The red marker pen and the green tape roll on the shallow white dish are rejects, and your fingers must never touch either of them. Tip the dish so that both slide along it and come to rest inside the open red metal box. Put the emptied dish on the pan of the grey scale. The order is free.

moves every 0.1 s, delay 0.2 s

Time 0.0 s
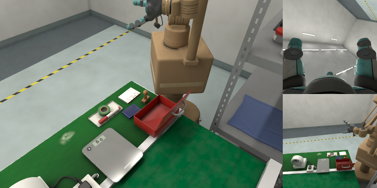C543 R493575452402507520479486403133t500420620i570540620m430540620e557526536

hold
R497504503498502498500t500504500i497498500m503498500
R491510506496504496500t500507500i494496500m506496500
R485517509494506493500t500510500i492495500m508495500
R482522512492508490500t500511499i491495499m509495499
R481524512490510489500t500511499i491495499m509495499
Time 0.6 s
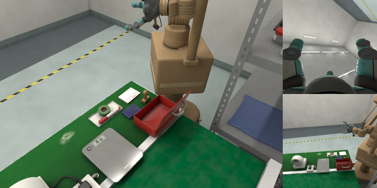C543 R491578454404512524475483405129t500425620i565537620m435537620e557526536

R481525511489511489500t500503501i496497501m504497501
R481526509489511489500t500513500i483490500m517490500
R482525508489511489500t500502500i499499500m501499500
R483524506489512490500t500505500i494497500m506497500
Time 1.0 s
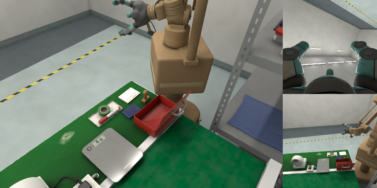C543 R483589459411530534458474413109t500435620i556532620m444532620e556526532

R484524504489512490500t500496499i505503499m495503499
R485524502488512490500
R485523501488512491500
R485522500489512491500t500499500
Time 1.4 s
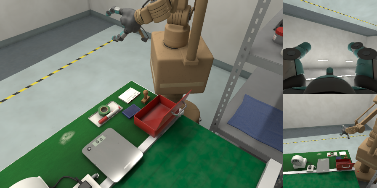C543 R475600461424549542439468427099t500439620i551530620m449530620e553527527

R485522499489512491500
R486522497488512491500
R486522496488512492500
R486522494488513492500
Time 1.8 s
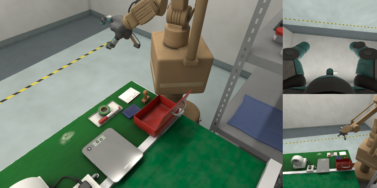C543 R469610461439565545423466446104t500437619i554531620m446531620e548528520

R486522493489513492500
R485521493489513492500
R485521492488513492500
R485522491488513492500
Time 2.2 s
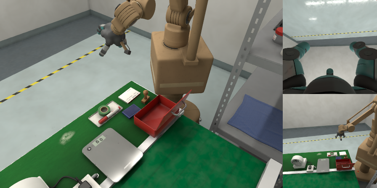C543 R463620458456579543411468468104t500437619i554531620m446531620e542530514

R485522489489513492500
R484522488489513493500
R484523488489513493500
R484524487489513492500
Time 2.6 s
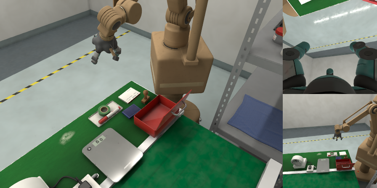C543 R456630454474589536404475492104t500437619i554531620m446531620e533534508

R483524486489513492500
R483525486489514492500
R484526485489514492500
R483527484489513492500
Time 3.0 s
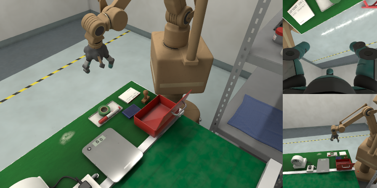C543 R449640448490596525402486515104t500437620i554531620m446531620e523540502

R483528484489513492500
R483530483489513492500
R484531482489513492500
R484533482490513491500
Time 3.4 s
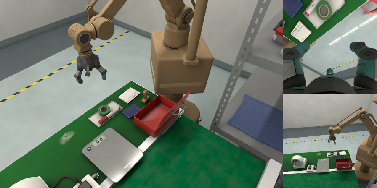C543 R442653441505599510406502535104t500437620i554531620m446531620e512548497

R485535481490513490500
R486537480489512490500
R488538479489512490500
R491537480490511491500
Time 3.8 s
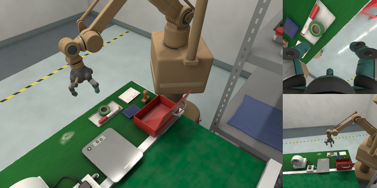C543 R435667433519598493417520551104t500437620i554531620m446531620e500561492

R493534482491510491500
R496526486493507493500
R498517491496504496500
R499509495498502498500
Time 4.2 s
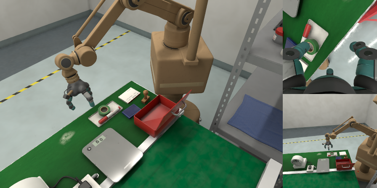C543 R431683424530592476429538559104t500437620i554531620m446531620e490577489

R500503498
hold
hold
hold
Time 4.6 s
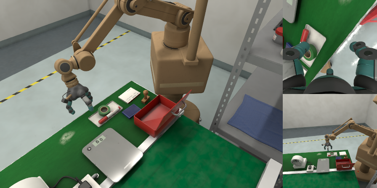C543 R431686422532591472432542560104t500437620i554531620m446531620e487583488

R500501500
R501510499
R501519498
R501524497
R502524498
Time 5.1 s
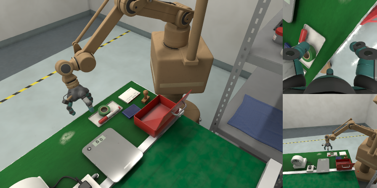C543 R431689422532591472432542560104t500437620i554531620m446531620e487584488

R502519499
R500514500
R500509500
R500505500
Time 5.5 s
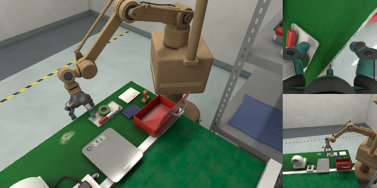C543 R431698421532591472432542560104t500437620i554531620m446531620e485591486

R500503500
hold
hold
R498500499500501500500t500502501
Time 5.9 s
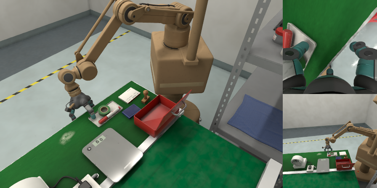C543 R431700421532590472432543560105t500435619i554531620m446531620e485593486

R494499499500502500500t500503501
R489500502499505499500
R486501507498508498500
R482502513497511497500t500503500
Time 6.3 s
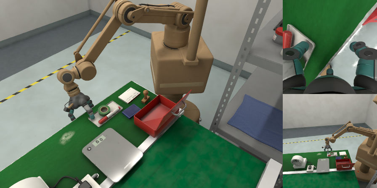C543 R430700421532590471434544561105t500436620i554531620m446531620e484594486

R480503516496513497500
R480504518495514496500t500504500
R481503517495513497500
R485503514496510498500
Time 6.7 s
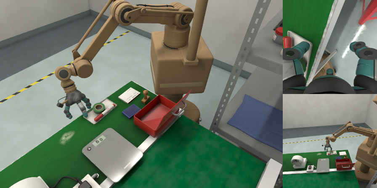C543 R422701427531586460447550568105t500436619i554531620m446531620e481596491

R491501509497507498500
R497494504
R502488501
R504489500t500500501
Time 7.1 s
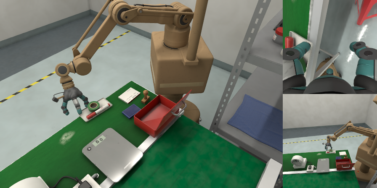C543 R417702432528583452458556572104t500438619i554531620m446531620e477598496

Rt500498500
hold
hold
R504498497495498497500t500501500i499499500m501499500
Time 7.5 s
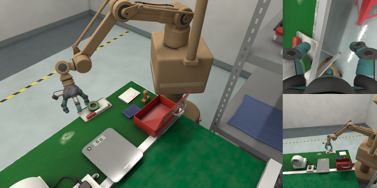C543 R418698432528583452458556572103t500438620i554531620m446531620e478594496

R507497494491496494500t500505500i496498500m504498500
R509496492488494492500
R511496491486493491500t500505500i496498500m504497500
R511497491487494491500t500505500i496498500m504497500
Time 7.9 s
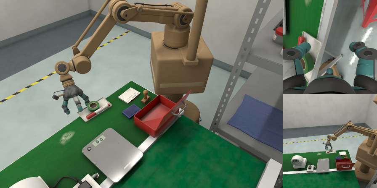C543 R420698430535577446459564565100t500440620i552530620m447530620e477596497

R509499492490495493500t500505500i496498500m504497500
R507501494494497496500t500505500i496498500m504497500
R504502496498499498500t500505500i496498500m504497500
R502501498t500505500i496497500m504497500
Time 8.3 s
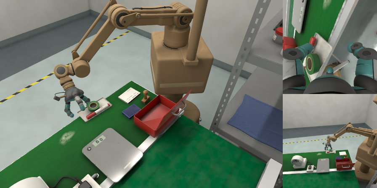C543 R424697426547563438462578550089t500446620i548528620m452528620e476604497

Rt500505500i496498500m504497500
Rt500505500i496498500m504498500
Rt500505500i496497500m504498500
Rt500505500i496497500m504497500
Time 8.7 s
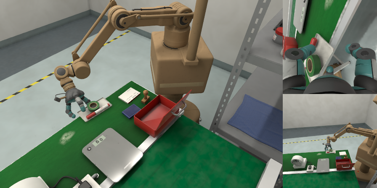C543 R424697425548562438462579549079t500452620i544526620m456525620e476605497

Rt500506500i496497500m504497500
Rt500506500i496497500m504497500
Rt500506500i496497500m504497500
Rt500506500i496497500m504497500
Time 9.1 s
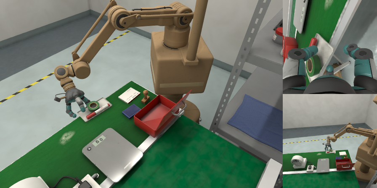C543 R424697425548562438462579549068t500458620i540523620m461523620e476605497

Rt500506500i495497500m504497500
Rt500506500m504497500
Rt500506500i495497500m504497500
Rt500506500i495497500m504497500
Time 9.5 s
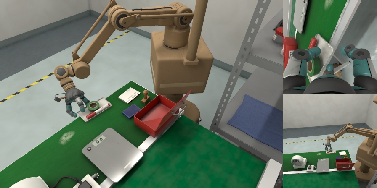C543 R424697425548562438462579549056t500465620i535520620m465520620e476605497

Rt500506500m505497500
Rt500506500i495497500m505497500
Rt500506500i495497500m505497500
Rt500506500i495497500m505497500
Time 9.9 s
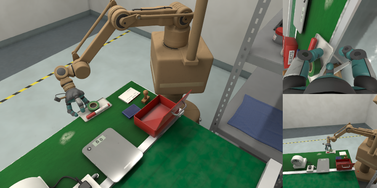C543 R424697425548562438462579549044t500472620i531518620m470517620e476605497

Rt500506500i495497500m505497500
Rt500506500i495497500m505497500
Rt500506500i495497500m505497500
Rt500503499i495497499m505497499
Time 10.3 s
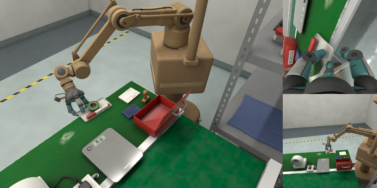C543 R424697425548562438462579549032t500479620i525515620m475514620e476605497

Rt500500499i495497500m505497500
Ri494497502m506496503
Ri494497503m506497503
Ri493496501m507496500
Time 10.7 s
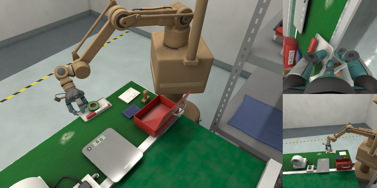C543 R425697425548562438462579549023t500481620i520512620m480512620e476605497

Ri493496498m507496497
hold
Ri496498498
hold
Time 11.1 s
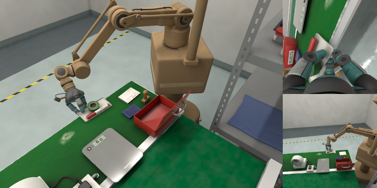C543 R424697425548562438462579549015t500480620i514508622m485509623e476605497

Ri502501501
hold
hold
Rt500506497i495497497m505497497
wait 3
Rt500505497
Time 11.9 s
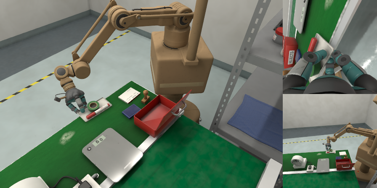C543 R425697425548562438462579549011t500481620i512507621m487507621e476605497

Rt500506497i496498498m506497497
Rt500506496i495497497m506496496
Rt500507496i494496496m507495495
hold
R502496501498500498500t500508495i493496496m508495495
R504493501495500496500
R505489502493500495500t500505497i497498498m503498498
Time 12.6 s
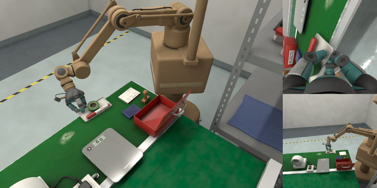C543 R425697425548561437463579548008t500481619i510506620m489506620e476605497

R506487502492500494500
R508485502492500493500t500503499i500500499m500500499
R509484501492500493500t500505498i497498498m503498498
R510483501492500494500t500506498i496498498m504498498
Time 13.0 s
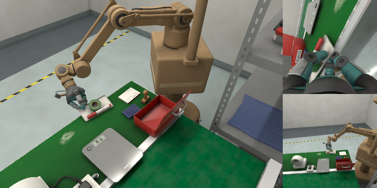C543 R427692426552550431469587540004t500483618i509505619m491505620e475605498

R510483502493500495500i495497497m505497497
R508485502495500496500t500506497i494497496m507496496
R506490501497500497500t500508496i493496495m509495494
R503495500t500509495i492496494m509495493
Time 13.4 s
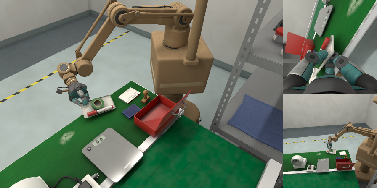C543 R431685426556538426476592530003t500484619i509505619m490506620e475602499

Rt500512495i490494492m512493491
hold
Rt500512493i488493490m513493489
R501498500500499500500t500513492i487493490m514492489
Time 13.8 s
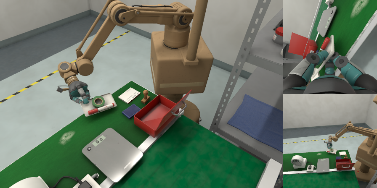C543 R432683426556536426478593529002t500485620i508505619m491505620e475600500

R505490495499497499500t500514491i486493489m515492488
R510481489499496499500t500514490i486492488m516491487
R515473482499494499500t500515489i485492487m516491486
R520469478499492499500
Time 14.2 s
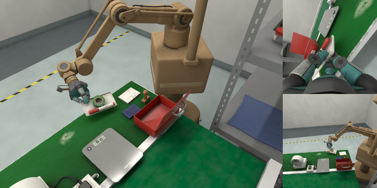C543 R433681425559535427478594527001t500486620i508505619m491505619e475600499

R525473474499490499500t500516488i484491486m517491485
R529480471499489499500t500517487i483491485m518490483
R533489467499488499500
R537495465499487498500t500518487i482491484m520489482
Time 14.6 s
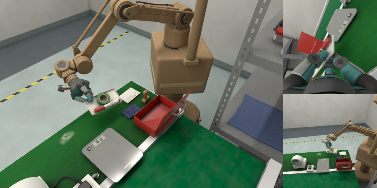C543 R442669415568534435475594524001t500486620i508504619m491505619e480593494

R540499464499487498500t500519486i482491483m520489481
R540500465498487498500t500519485i481490482m521488479
R541500467498488499500t500520484m521488479
R541499471498489500500t500521483i480490480m522488478
